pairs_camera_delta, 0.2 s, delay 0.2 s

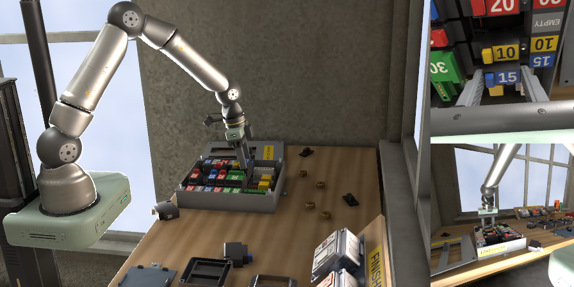R 93 55 1565, 24 92 31, 25 -36 90, 49. Camera 703, -7 -93 -36

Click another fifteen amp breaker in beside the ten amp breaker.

position x=+2 y=+24 z=+9 grip=-10
